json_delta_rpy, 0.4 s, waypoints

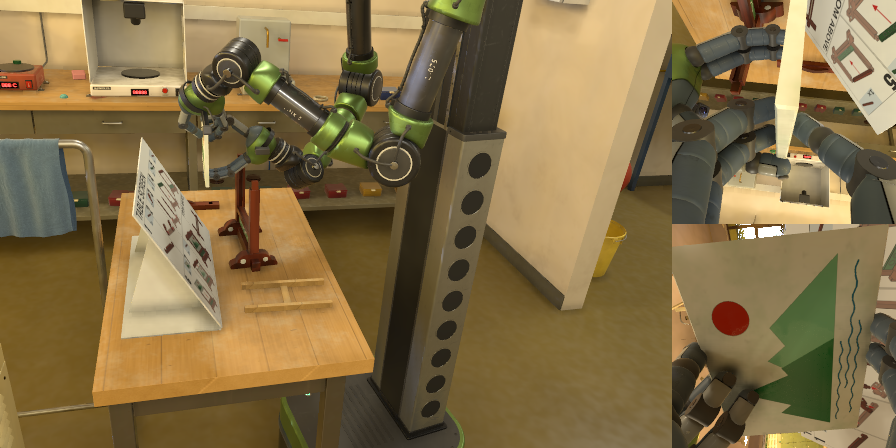R 440 -141 278, 99 -16 -1, -1 0 -100, 114, tips 0 -65 146, 12 66 146, -12 66 147. L 453 -110 322, -17 -59 -79, 98 -21 -5, 6, tips 0 13 146, 12 -10 146, -12 -10 147. Base. Camera 704 1096 721, -39 -81 -45, -91 40 8

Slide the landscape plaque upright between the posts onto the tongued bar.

{"right": {"position": {"x": -1.4, "y": -0.3, "z": 0.8}, "rotation": {"roll": 0.1, "pitch": -0.1, "yaw": 0.0}, "grip": 0.94, "thumb": {"thumb_x": 0.0, "thumb_y": -3.6, "thumb_z": -0.1}, "index": {"index_x": 0.0, "index_y": 3.3, "index_z": 0.0}, "middle": {"middle_x": 0.0, "middle_y": 3.4, "middle_z": 0.0}}, "left": {"position": {"x": -0.1, "y": -0.1, "z": 0.0}, "rotation": {"roll": 0.0, "pitch": 0.0, "yaw": 0.1}, "grip": 0.00, "thumb": {"thumb_x": 0.0, "thumb_y": -29.0, "thumb_z": -16.2}, "index": {"index_x": 0.0, "index_y": 24.1, "index_z": -11.7}, "middle": {"middle_x": 0.0, "middle_y": 21.2, "middle_z": -12.4}}, "base": {"forward": 0.1, "left": 0.0, "turn_left": 0.0}}
